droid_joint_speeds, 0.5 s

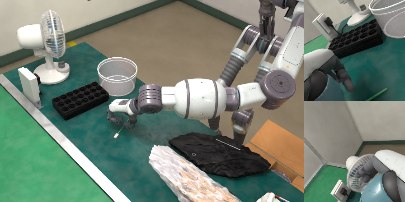R joints 21 112 16 132 -124 66 -19, 683 -406 423, 74 32 -60, 24 -95 -20, 119, tips 21 -14 152, 30 130 154, 6 130 155. L joints 96 16 -73 65 87 -53 -36, 861 -118 23, 3 -7 -100, -28 96 -8, 11, tips 24 -36 132, 26 -79 134, 8 -55 92. Torso joints 398. Camera 1494 545 961, -59 -47 -66, -67 74 6

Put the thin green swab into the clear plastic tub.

[0.00, 0.00, 0.00, 0.00, 0.00, 0.00, 0.00, 0.00, 0.000, 0.000, 0.000, 0.000, 0.000, 0.000, 0.000, 0.000, 0.000, -0.02, 0.01, 0.00, 0.01, -0.02, 0.01, 0.03, 0.93, 0.000, -0.004, 0.000, 0.000, 0.002, 0.000, 0.000, 0.001, 0.003, 0.000]
